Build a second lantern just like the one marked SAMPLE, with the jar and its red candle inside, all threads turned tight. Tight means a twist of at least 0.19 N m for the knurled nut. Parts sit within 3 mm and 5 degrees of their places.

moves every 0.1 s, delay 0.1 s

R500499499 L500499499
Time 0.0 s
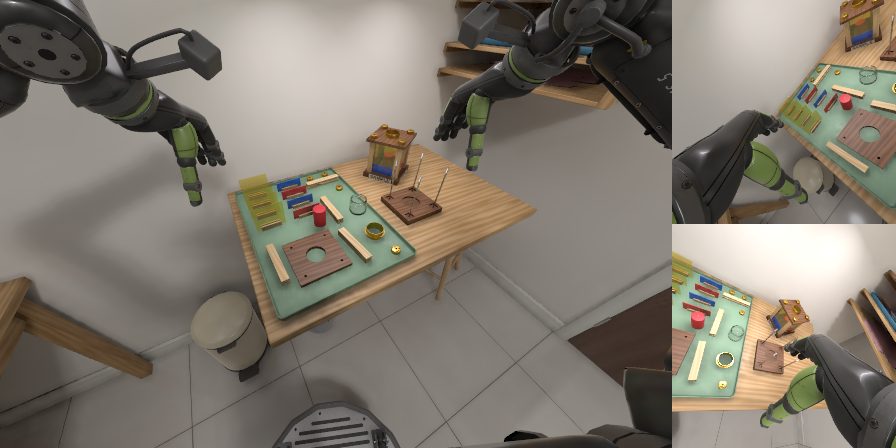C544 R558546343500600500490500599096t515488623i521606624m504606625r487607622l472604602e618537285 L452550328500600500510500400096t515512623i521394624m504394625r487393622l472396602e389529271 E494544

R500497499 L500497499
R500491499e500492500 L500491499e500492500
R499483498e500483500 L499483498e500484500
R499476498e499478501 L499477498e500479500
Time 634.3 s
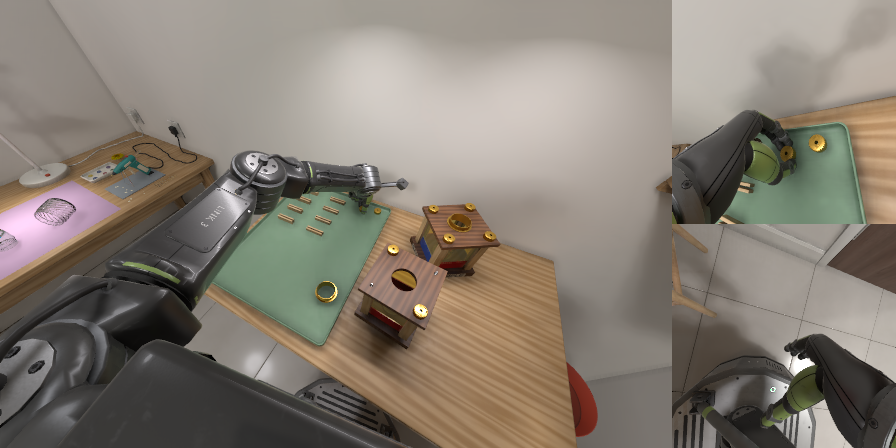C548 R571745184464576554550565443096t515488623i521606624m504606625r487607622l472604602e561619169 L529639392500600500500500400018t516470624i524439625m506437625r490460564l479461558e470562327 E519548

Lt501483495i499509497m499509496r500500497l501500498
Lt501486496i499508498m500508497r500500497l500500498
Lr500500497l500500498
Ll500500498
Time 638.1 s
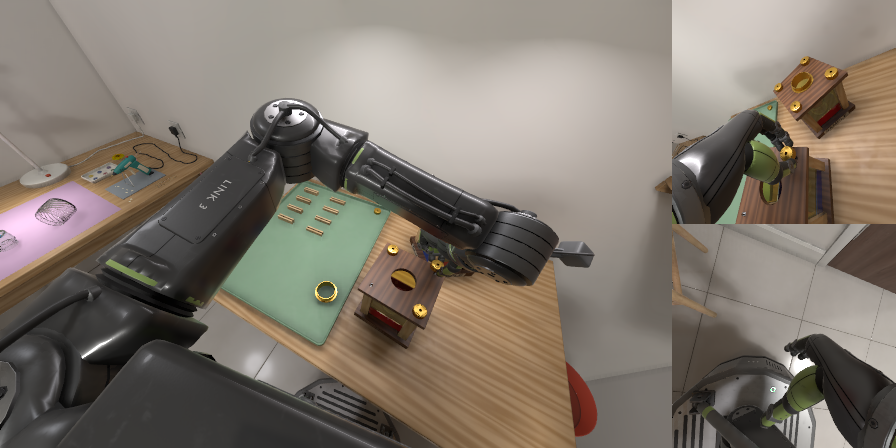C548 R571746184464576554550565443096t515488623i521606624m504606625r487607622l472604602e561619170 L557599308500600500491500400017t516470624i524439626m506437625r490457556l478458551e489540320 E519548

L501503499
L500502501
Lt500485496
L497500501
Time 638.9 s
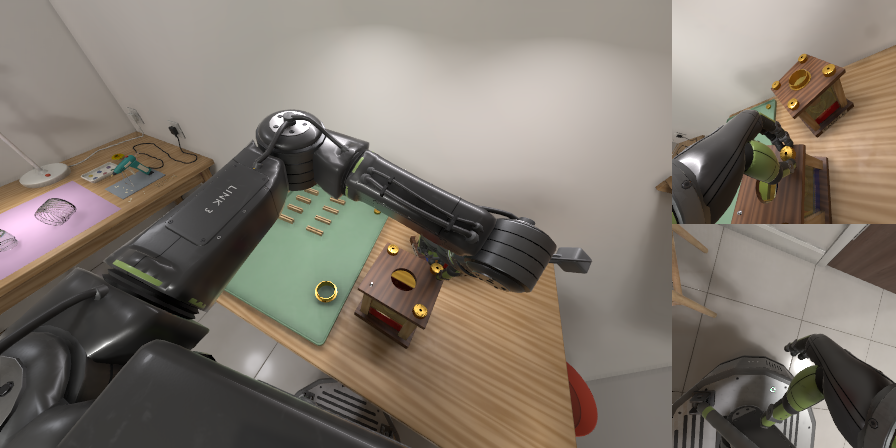C548 R571745184464576554550565443096t515488623i521606624m504606625r487607622l472604602e561619169 L557601307500600500491500400017t515471624i524439626m506437625r490457556l478458551e489543320 E519548

L501500500
L501500501
L500500502
L499500502
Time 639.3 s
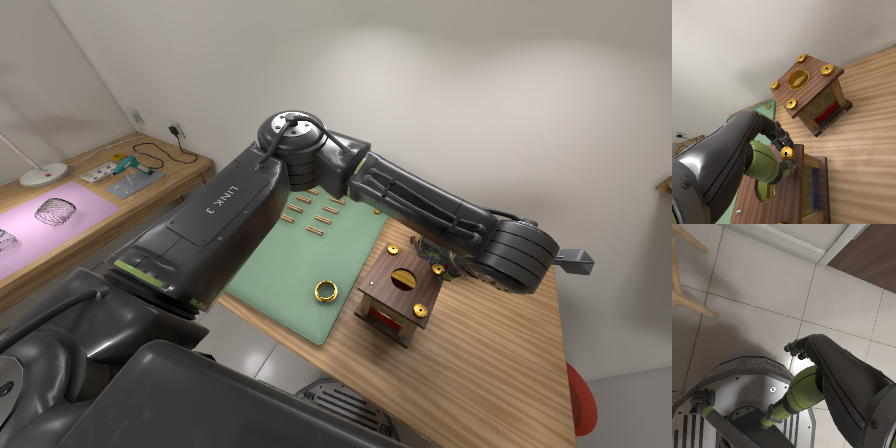C548 R571745184464576554550565443096t515488623i521606624m504606625r487607622l472604602e561619169 L558601307500600500491500400017t515471624i524439626m506437625r490457556l478458551e490543320 E519548

L497500502
hold
L497499501t501484495i499507497
L497499500t501481494i498508497m500509497
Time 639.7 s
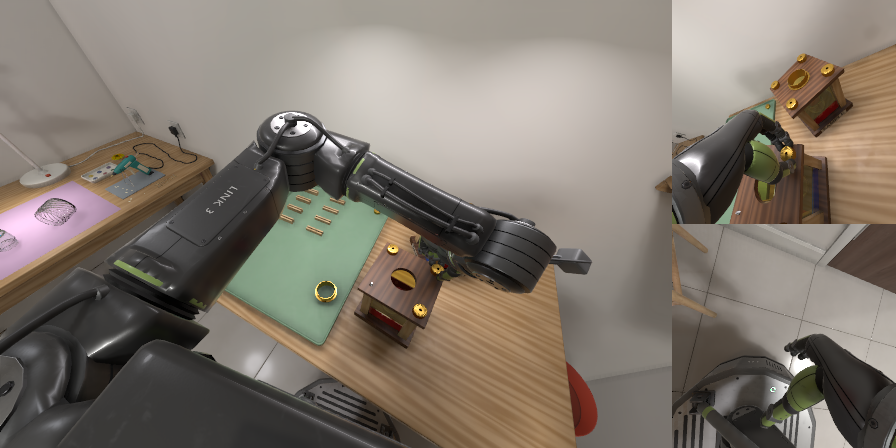C548 R571745184464576554550565443096t515488623i521606624m504606625r487607622l472604602e561619169 L558601307500600500491500400018t515471624i524439626m506437625r490457556l478458551e490543320 E519548

L498500500t501479493i498509496m500510496
L499500500i498510497
L500500500
L500499501i498510497m500511495
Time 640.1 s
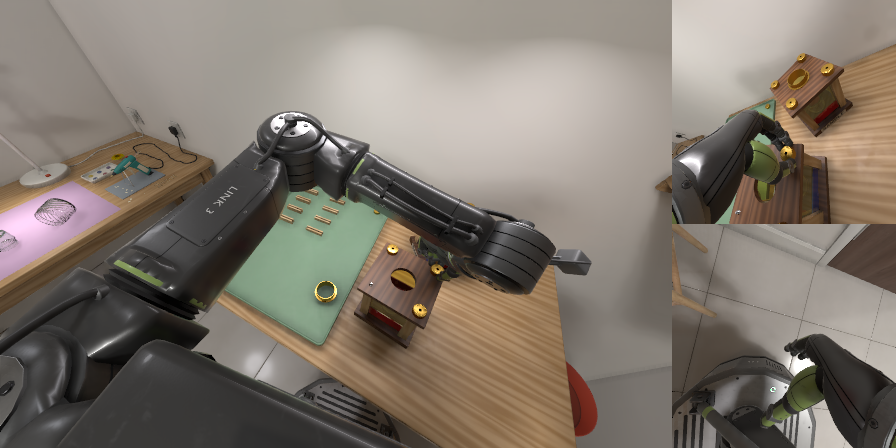C548 R571745184464576554550565443096t515488623i521606624m504606625r487607622l472604602e561619169 L558601307500600500491500400017t515470624i524439625m506437626r490457556l478458551e489543320 E519548

L500499502t500486496i499507498m500508497
L499500502
hold
L498500500
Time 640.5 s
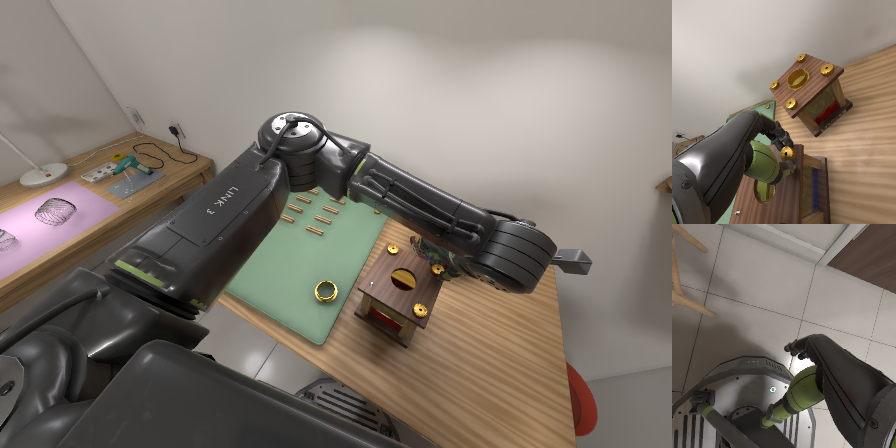C548 R571745184464576554550565443096t515488623i521606624m504606625r487607622l472604602e561619169 L558601307500600500491500400018t515471624i524440625m506437626r490457556l478458551e490544320 E519548

L498500500t501484495i498506498
hold
L498501500t501482494i498507497m500509496
Lt501481494i498509497
Lt502479493i498510496m499511495
hold
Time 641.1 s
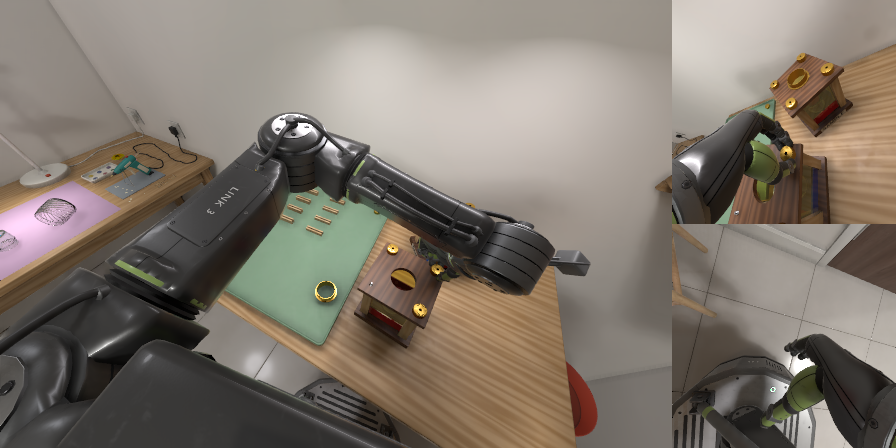C548 R571745184464576554550565443096t515488623i521606624m504606625r487607622l472604602e561619169 L558602307500600500491500400017t515470624i524439625m507437625r490457556l478458551e490544320 E519548

L498500501500501500500i498510497
L498500501500508500500
L498500500500516500500
L498500500500524500500
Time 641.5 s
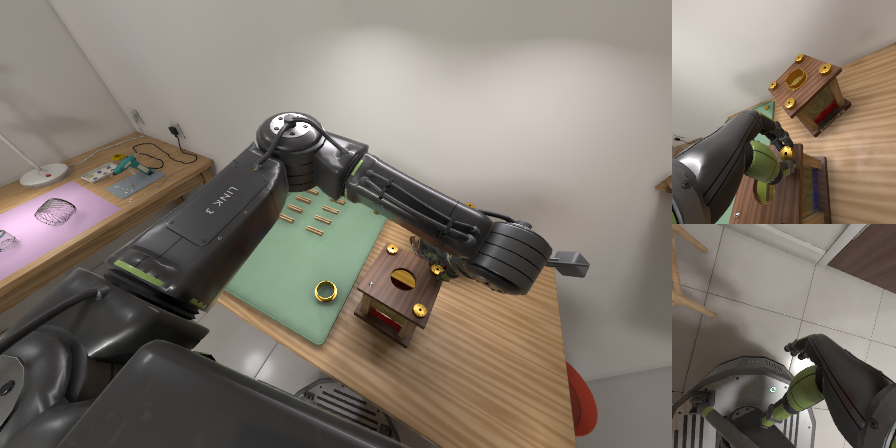C548 R571745184464576554550565443096t515488623i521606624m504606625r487607622l472604602e561619169 L558602307500600500486500401017t516470624i524439625m506438625r490457556l478458551e488544321 E519548

L499500501499530500500
L499500501499532500500e473497510
L499500500500533499500
L499500500500532499500t499479493m500510496
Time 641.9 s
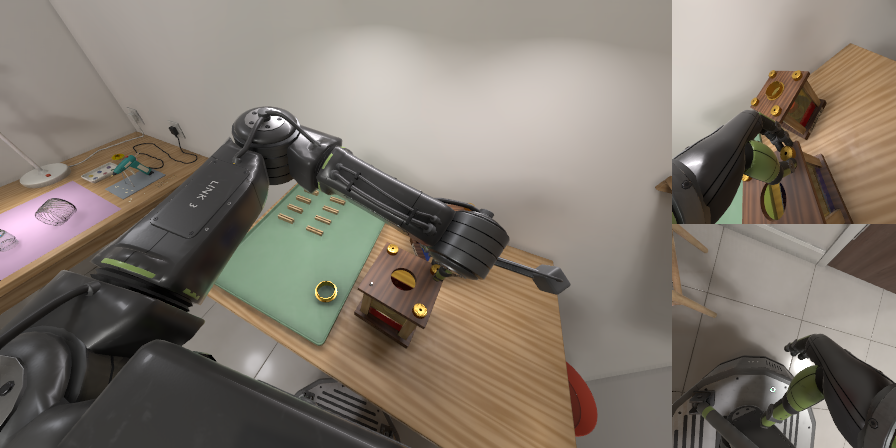C548 R571746184464576554550565443096t515488623i521606624m504606625r487607622l472604602e561619170 L558602307500600500448500415017t517470624i524439626m506438625r490457556l478458551e479543325 E519548

L499500500499532500500
L499500500499538500500e471504506
L499501500500545500500e472497504
L499500500500544499500
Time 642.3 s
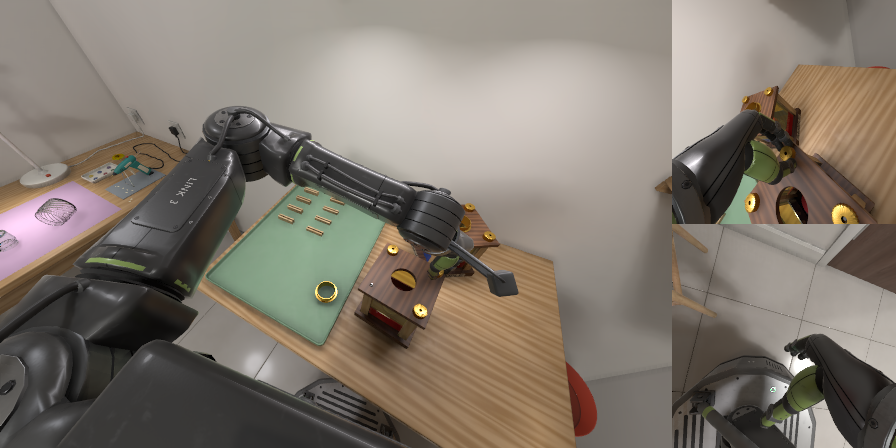C548 R571746184464576554550565443096t515488623i521606624m504606625r487607622l472604602e561619170 L558602307499600500412499452017t516470624i524439626m506438625r490457556l478458551e467544328 E519548

L499500501499540499500
L499500501499537499500
L499500501499536499500
L500500501500537499500e506530501
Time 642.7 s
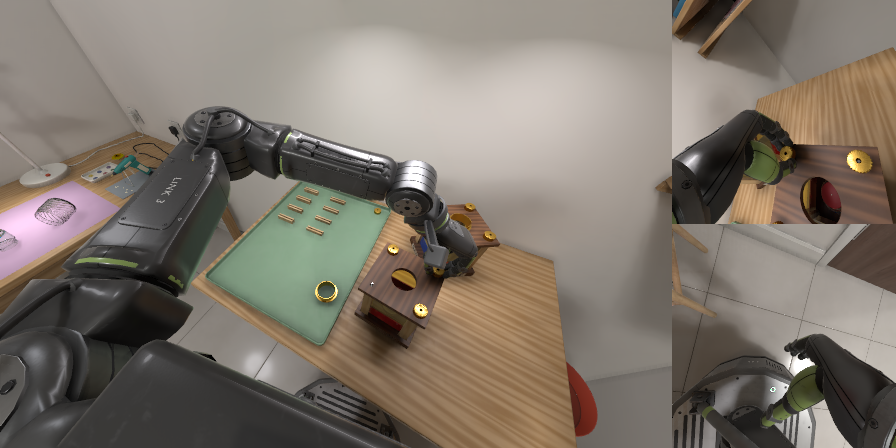C548 R571745184464576554550565443096t515488623i521606624m504606625r487607622l472604602e561619169 L558602307499600500401499510017t516470624i524439626m506438625r490457556l478458551e461545329 E519548

L500500501500539499500
L500500501499543500500
L500500501500547500500t499479493
L500500500500550500500
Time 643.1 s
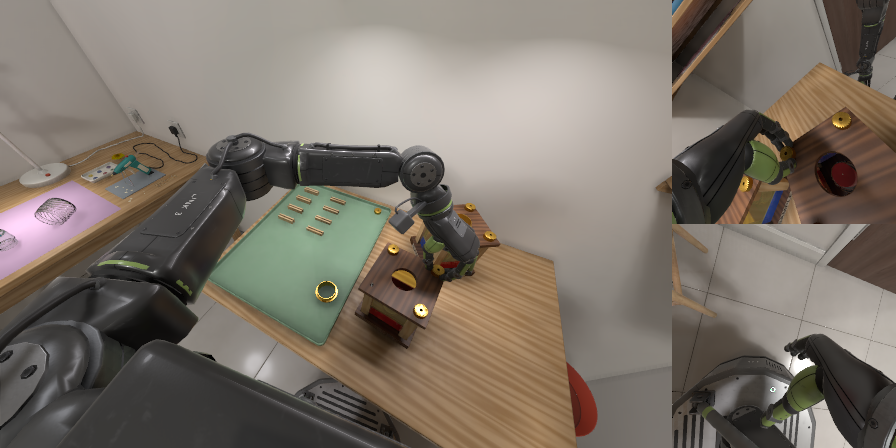C548 R571745184464576554550565443096t515488623i521606624m504606625r487607622l472604602e562619169 L558602307500600500423500564017t516470624i524439626m506438625r490457556l478458551e467557328 E519548

L500500500500546500500e542502488
L500500500499532500500
L500499500500519500500
hold
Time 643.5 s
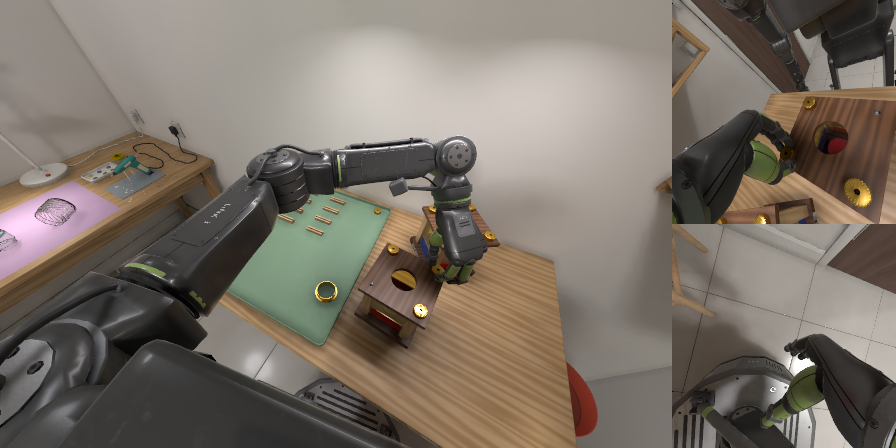C548 R571745184464576554550565443096t515488623i521606624m504606625r487607622l472604602e561619169 L557602307500600500476500597017t516470624i524439626m506438625r490457556l478458551e482559324 E519548

hold
hold
L500498499
L500496499
hold
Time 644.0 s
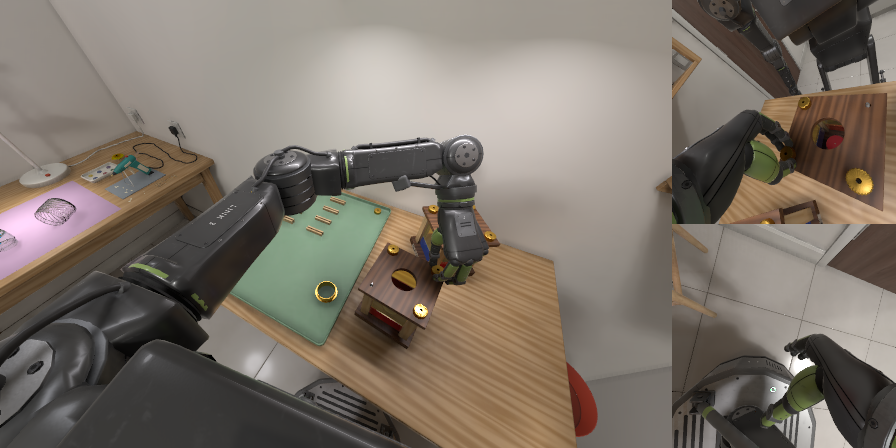C548 R571745184464576554550565443096t515488623i521606624m504606625r487607622l472604602e561619169 L557602307500600500483500599017t516470624i524439626m506438625r490457556l478458551e484559323 E519548

L500496500
L500496500
hold
hold
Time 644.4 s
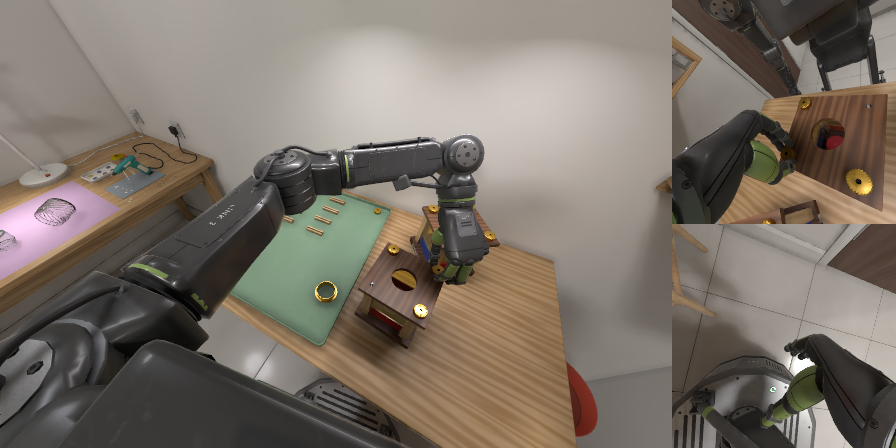C548 R571745184464576554550565443096t515488623i521606624m504606625r487607622l472604602e561619169 L557602307500600500483500599017t515470624i524439626m506437625r490457556l478458551e484559323 E519548

hold
Lt499484495i499507497m500508496
Lt499495499i500503499m500503499
Lt500501500i500499500m500499500
Lt500503500i500497500m500497500
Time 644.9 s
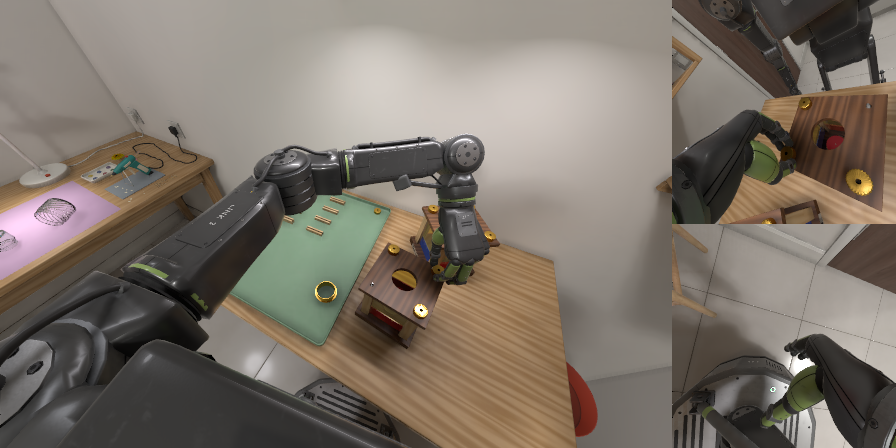C548 R571745184464576554550565443096t515488623i521606624m504606625r487607622l472604602e561619169 L557601307500600500483500598019t515471624i524439626m506436626r490457556l478458551e484559323 E519548

Lt500505500i499495500m500495500
Lt500506500i500491500m500494500r500502504l501502503
Lt500503500i500493500r500501503l500501503
Li500497500m500498500r500502507l500501504
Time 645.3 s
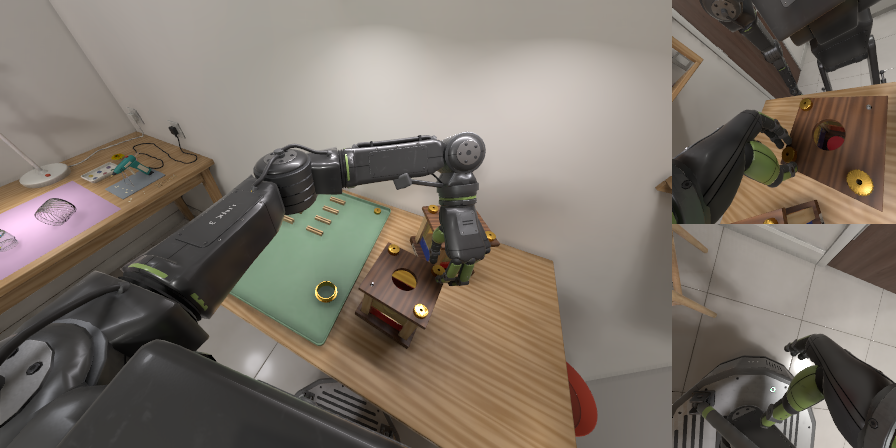C548 R571745184464576554550565443096t515488623i521606624m504606625r487607622l472604602e561619169 L558601307500600500483500599031t515477624i524431626m506431626r490458558l478459552e484559323 E519548

Lr500501504l500501502
Ll501502504
Lr500500502
Lr500500502l501501503
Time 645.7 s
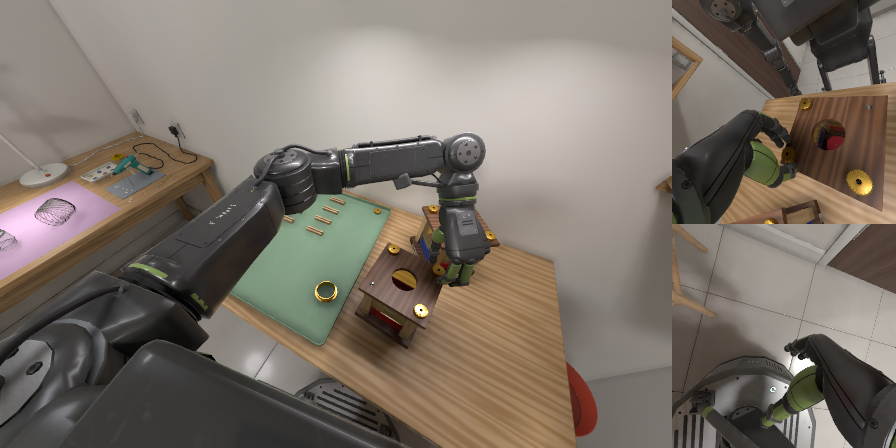C548 R571745184464576554550565443096t515488623i521606624m504606625r487607622l472604602e561619169 L558601307500600500483500599032t515477624i524430626m506430626r490459562l478461557e484559323 E519548

Lr500500502
L499500500r500500502l500500502
L499502500
L499503501r500501501
L499504501
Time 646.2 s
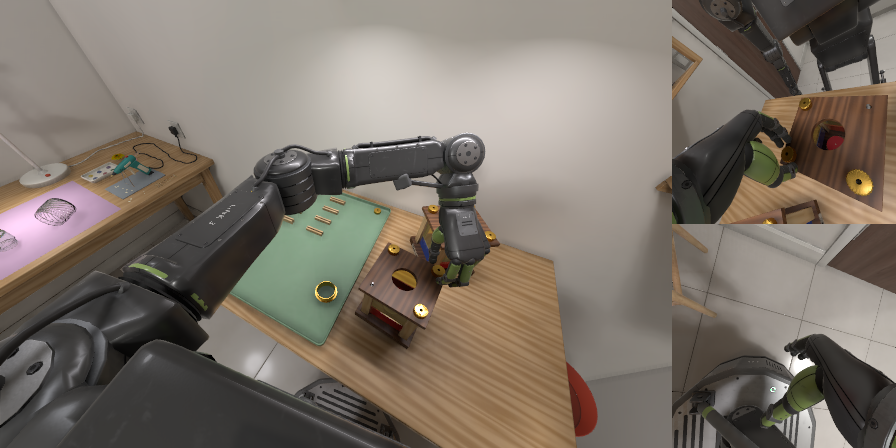C548 R571745184464576554550565443096t515488623i521606624m504606625r487607622l472604602e561619169 L558601307500600500483500599032t515477624i524430626m506430626r490459565l479461559e484559323 E519548

L499504501
hold
hold
L499499501
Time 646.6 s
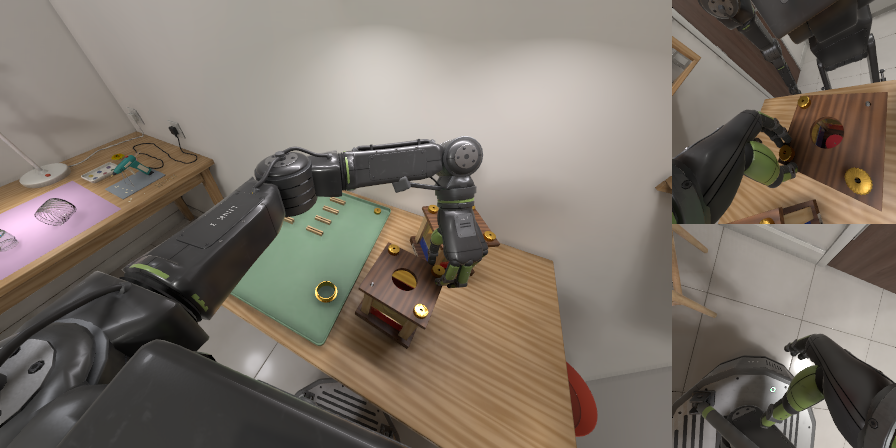C548 R571745184464576554550565443096t515488623i521606624m504606625r487607622l472604602e561619169 L558603307500600500483500599032t515477624i524430626m506430626r490460566l479461560e484560323 E519548

L499498501t500499500m500501500
L499498500m500501499
hold
hold
Lm500499500
